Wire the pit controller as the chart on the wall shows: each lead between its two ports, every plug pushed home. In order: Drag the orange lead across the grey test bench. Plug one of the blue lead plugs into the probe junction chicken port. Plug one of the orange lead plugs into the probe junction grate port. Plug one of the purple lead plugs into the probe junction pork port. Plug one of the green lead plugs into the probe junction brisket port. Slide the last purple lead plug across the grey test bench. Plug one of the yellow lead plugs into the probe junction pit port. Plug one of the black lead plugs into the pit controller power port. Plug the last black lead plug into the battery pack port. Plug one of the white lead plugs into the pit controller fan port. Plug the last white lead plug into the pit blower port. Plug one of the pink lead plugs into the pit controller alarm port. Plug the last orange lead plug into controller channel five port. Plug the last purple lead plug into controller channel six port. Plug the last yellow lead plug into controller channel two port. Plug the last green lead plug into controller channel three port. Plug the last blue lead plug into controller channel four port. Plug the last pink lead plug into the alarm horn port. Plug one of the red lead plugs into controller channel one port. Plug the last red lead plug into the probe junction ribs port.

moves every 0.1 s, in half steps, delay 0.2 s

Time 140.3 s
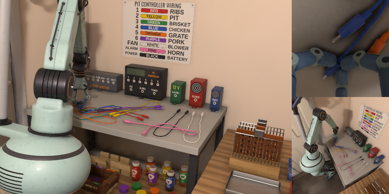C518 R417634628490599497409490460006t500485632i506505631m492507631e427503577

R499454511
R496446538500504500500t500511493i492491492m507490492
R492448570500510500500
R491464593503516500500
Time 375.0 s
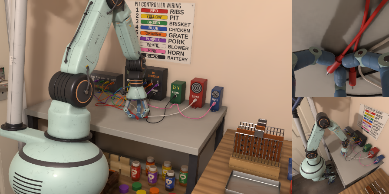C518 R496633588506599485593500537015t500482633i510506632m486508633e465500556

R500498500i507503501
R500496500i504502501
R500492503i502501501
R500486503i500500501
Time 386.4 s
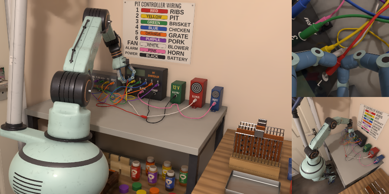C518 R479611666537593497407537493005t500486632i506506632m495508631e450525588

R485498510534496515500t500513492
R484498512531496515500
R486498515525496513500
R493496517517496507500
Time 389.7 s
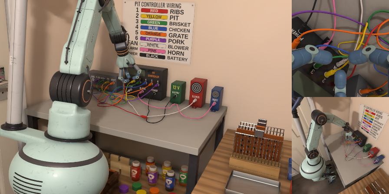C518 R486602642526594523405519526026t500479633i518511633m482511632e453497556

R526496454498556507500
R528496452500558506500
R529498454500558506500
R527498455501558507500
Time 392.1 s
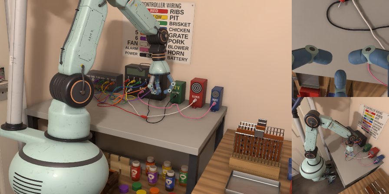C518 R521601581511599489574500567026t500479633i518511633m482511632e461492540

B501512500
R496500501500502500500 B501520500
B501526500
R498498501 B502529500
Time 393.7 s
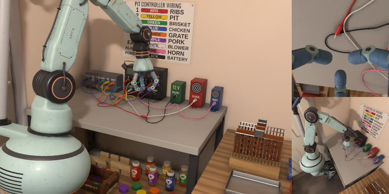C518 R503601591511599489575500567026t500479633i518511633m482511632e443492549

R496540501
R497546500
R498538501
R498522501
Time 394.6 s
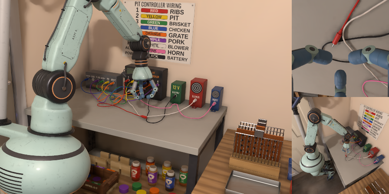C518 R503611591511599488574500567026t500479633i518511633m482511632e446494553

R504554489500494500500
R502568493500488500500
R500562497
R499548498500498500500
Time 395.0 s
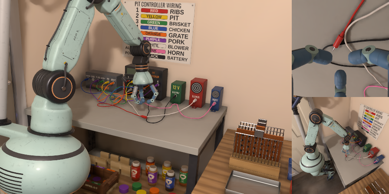C518 R503618589511599489573500569026t500479633i518511633m482511632e449496555

R500526500
R500508500
hold
hold
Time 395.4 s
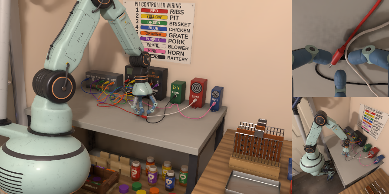C518 R504628589511599489570500571026t500479633i518511633m482511632e454500560

R486494515503498503500
R471492530505496506500
R457494542512496511500
R447498551516496515500
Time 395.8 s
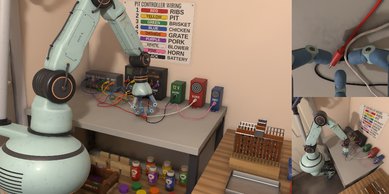C518 R502628590510599490570500572026t500479633i518510633m482511632e454500560

R442504555512496514500
R442510555508496509500
R453520546
R466528532
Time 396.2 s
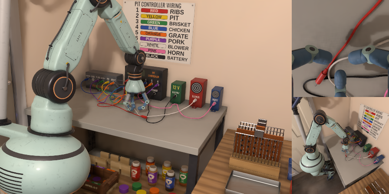C518 R491628601502600498568500574026t500479633i518510633m482511632e451499561

R483526517
R494520505
R498512501
R500504500
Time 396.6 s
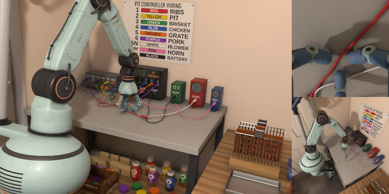C518 R483633608500600500567500574026t500479633i518510633m482511632e450502566

hold
hold
Rt500504500i496498500m504498500
hold
Rt500504500i496498500
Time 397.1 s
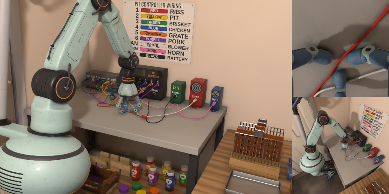C518 R483634608500600500567500574026t500479632i518510632m482511632e451503567

Rt500504500i496498500m504498500
Ri496498501m504498501
Rt500503501i496498501
Rt500503501i496498501m504498501
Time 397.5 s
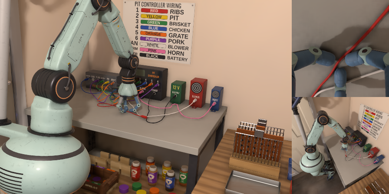C518 R483634608500600500567500574016t500484632i514508632m486508632e451503567

Rt500504500i496497500m504497500
Rt500505500i496497500m504497500
Rt500505500i496497500m504497500
Rt500504500i496498500m504498500
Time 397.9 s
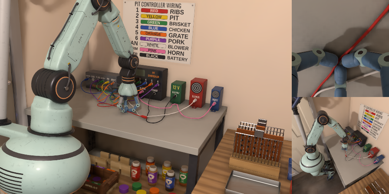C518 R483634608500600500567500574006t500488633i509505633m490506633e451503567

Rt500505500i495497500m505497500
Rt500501499i499500499
Rm503498499
Rt500504497i495497496m505497496
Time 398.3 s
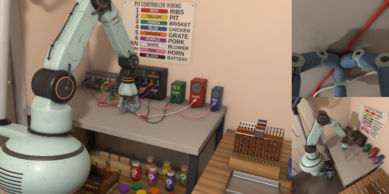C518 R483634608500600500567500574001t500491634i507504634m493504634e451502567

Rt500508496i491495494m508495494
Rt500510495i489493492m510494492
Rt500509494
hold
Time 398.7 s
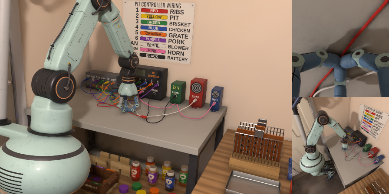C518 R483634608500600500567500574000t500491633i507504633m494504633e451502567

hold
hold
R486500493
R471496485
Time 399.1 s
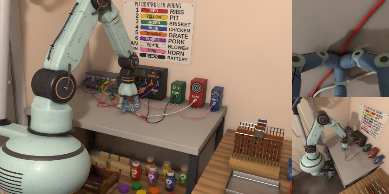C518 R483634608500600500567500574000t500492633i506504633m494504633e451502567

R463496482
R462496480
R460498481
R460500481
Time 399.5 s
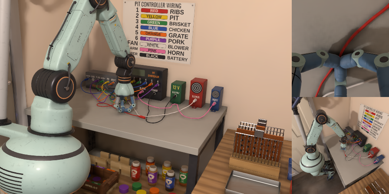C518 R478633606500600500567500574000t500492634i506504633m494504634e448500565

R464502483
R468504485
R481504490
hold
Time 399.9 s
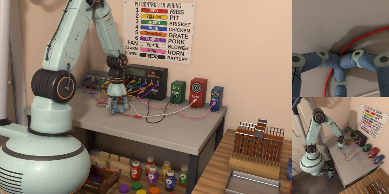C518 R470633602500600500567500574000t500492634i506504633m494504634e444498562

hold
hold
Rt500506495i492495493m508495493
Rt500499497i500500496m500499496
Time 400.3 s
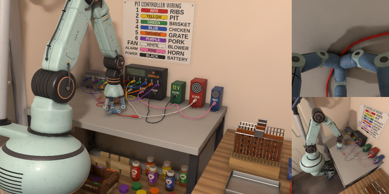C518 R467634601500600500567500574000t500492634i506504633m494504634e443497562

Rt500490499i509505499m491505499
Rt500487500i512507500m488507500
Ri512507502m488507501
Ri506504501m494504501
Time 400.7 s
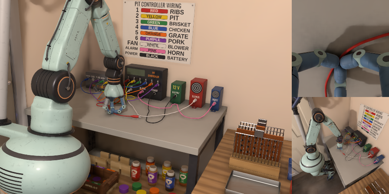C518 R467634601500600500567500574008t500487632i510506631m490506631e443497562

Rm498501500
hold
hold
R500498500
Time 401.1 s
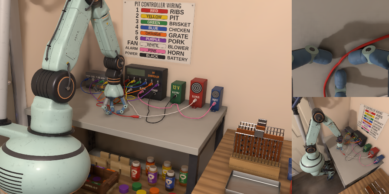C518 R467634601500600500567500574027t500478633i518511633m482511633e443497562

R500496500
R500496500
R500492500
R500486500
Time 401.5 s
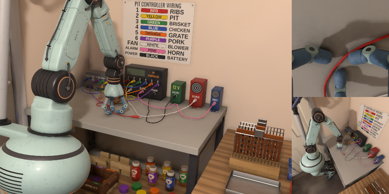C518 R467633601500600500567500574027t500478633i518511633m482511633e443497561

R500482500
R500480500
R501486502
R500494500
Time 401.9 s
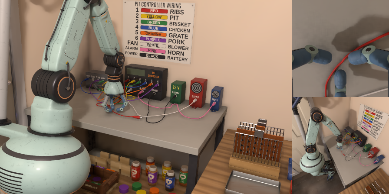C518 R467630601500600500567500574027t500478633i518511633m482511633e442496559

hold
R500500500
hold
hold
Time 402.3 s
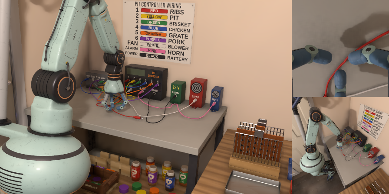C518 R467629601500600500567500574027t500478633i518511633m482511633e441495558

hold
hold
hold
hold
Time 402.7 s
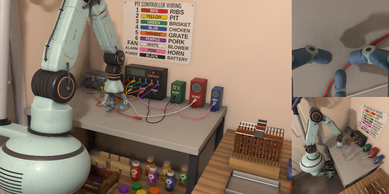C518 R467629601500600500567500574027t500478633i518511633m482511633e441495558

hold
hold
hold
hold
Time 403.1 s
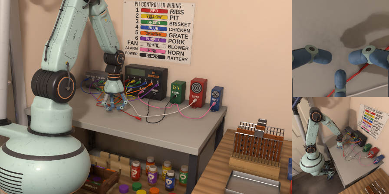C518 R467629601500600500567500574027t500478633i518511633m482511633e441495558

hold
R513476494499500498500
R528452486497502497500
R550446475495508494500
R568456465491512492500
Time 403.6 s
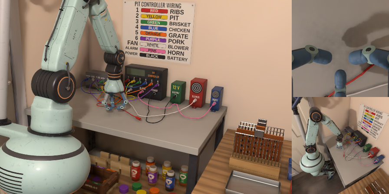C518 R468627600500600500567500574027t500478633i518511633m482511633e441494557

R582470461489518491500
R585488458489520491500
R579516460489516491500
R568542465491512492500
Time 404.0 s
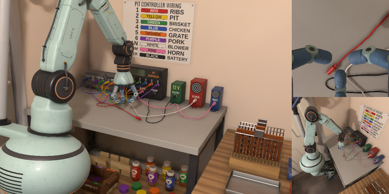C518 R482617593505600494573500568027t500478633i518511633m482511633e440492551

R544558478493506495500
R521556490
R506534495
R502512499
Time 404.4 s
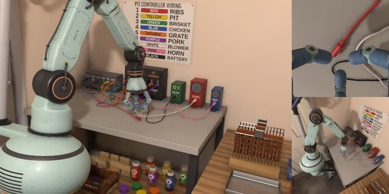C518 R497624586508599488579501561027t500478633i518511633m482511633e449496556

hold
R500500500
R500502500
R497514500500502500500
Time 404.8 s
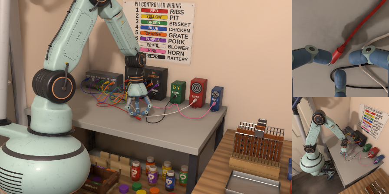C518 R498628585509599487579500561027t500478633i518511633m482511633e452498558

R497526500500504500500
R498524501500504500500
R500518500
R500510500
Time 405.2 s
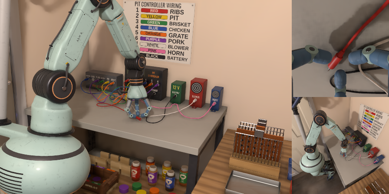C518 R497632585509599487580500560027t500478633i518511633m482511633e453500560

hold
Ri501500501
hold
Rt500506500i497498502m504497500
Ri497498501
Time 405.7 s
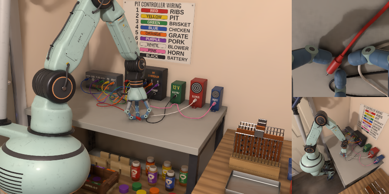C518 R497633586509599488581500559026t500478633i517510631m482511633e454501561

Ri497498501m504498500
Rt500504500i496498501m505498500
Rt500504500i497498501m505498500
Rt500499500i496498501m500499500
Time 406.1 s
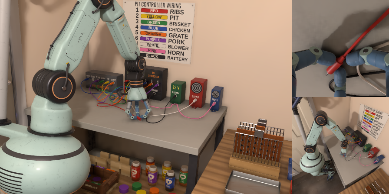C518 R497633586509599488581500559017t500484633i515509632m486508633e454501561

Rt500501499i500499500m501498499
Rt500505496i494496496m507495495
Rt500510494i490493492m512493491
Rt500512493i487492490m515491489
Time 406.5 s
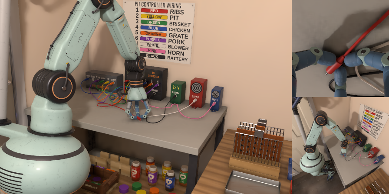C518 R497633586509599488581500559014t500485633i512508632m487508633e454501561

hold
hold
hold
R500492500t500511494i490492493
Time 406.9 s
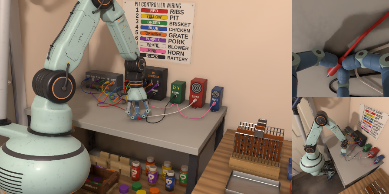C518 R497634585509599487580500559006t500487631i508507630m495509631e454501561

R500482500
R500476500t500508496i494494495m505492494
R500478500
R500486500
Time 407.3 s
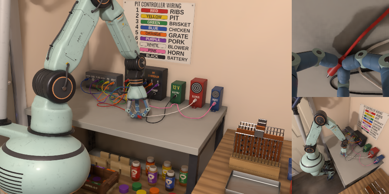C518 R497631585509599487581500559006t500487632i508507631m495509631e453500560

hold
hold
hold
R500476500
R500450500
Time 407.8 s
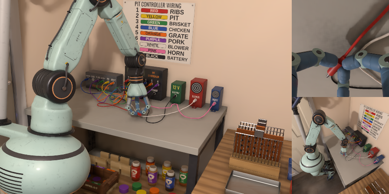C518 R497629585509599487581500559006t500487632i508507631m495509631e452498558

R497424505
R491408513500498500500
R477406528500490500500t500509495i493493494m506491493
R464416544500482500500t500510494i492493492m508490491
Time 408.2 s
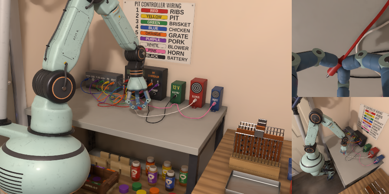C518 R497619586509599487581500559006t500487632i508507631m495509631e446495553

R452432560498468501500t500511493i491492491m509489490
R447450570498456501500
R444466572498448501500
R445480568500442503500
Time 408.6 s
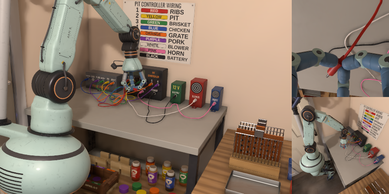C518 R489600595511599489571500570006t500487632i508507631m495509631e437490547

R447486567498440504500
R447490567498440504500
R447494570497440505500
R448496569495440504500
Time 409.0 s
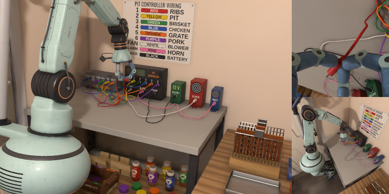C518 R477594610514599493536502593006t500487632i508507630m495509631e434490548

R450500567495442504500
R448502569495442504500
R448504569494440502500
R448506569496440501500
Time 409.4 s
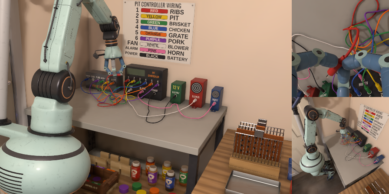C518 R466593625514599496491506599006t500488632i508507631m495509631e434492554

R450508567496442501500
R450510567494442500500
R450512567494442500500
R450514567496440498500
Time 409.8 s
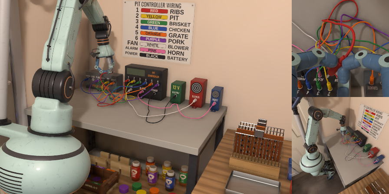C518 R454594641515599497448510585006t500488632i508507631m495509631e433497565

R450516567497440497500
R450518567496442495500
R451522572496442495500
R451528574496442495500
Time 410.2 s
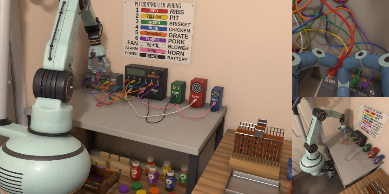C518 R443597656518598500416515552006t500488632i508507631m495509631e429503575

R450536577498448494500
R450544577499460496500
R455556576500472497500
R465564570502484499500
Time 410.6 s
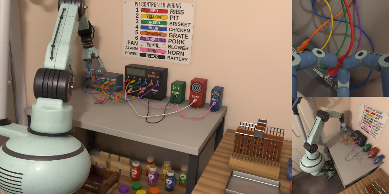C518 R433603672521598504403520512006t500488632i508507631m495509631e424513588

R481560551
R493550532
R500528513t500509495i492493493m507490492
R503510503t500507496i494494495m505491494
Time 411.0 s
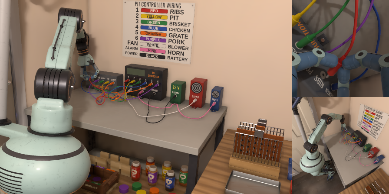C518 R425616687521598506402521498006t500488632i508507631m495509631e420528600

hold
R500500500502500499500
hold
hold
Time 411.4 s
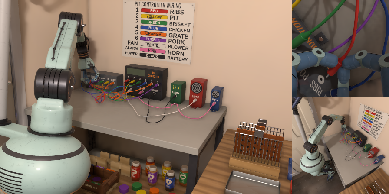C518 R425620688521597507402521499006t500487632i508507631m495509631e420531602

R494484484
R488470465
R483468443500500506500t500508496i494494494m506491493
R483474428498500510500i494494495m505492494
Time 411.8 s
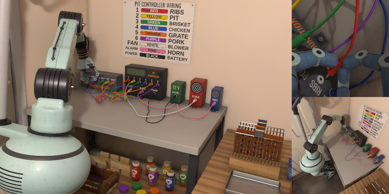C518 R424619687522597508402522499006t500487632i508507631m495509631e419529601

R486494420497500515500i494494494m506491493
R490520418497498521500t500509495i492493493m507490492
R495546430496498522500t500510494i491492492m508490491
R500564448497500521500t500511494i490492491m509489490
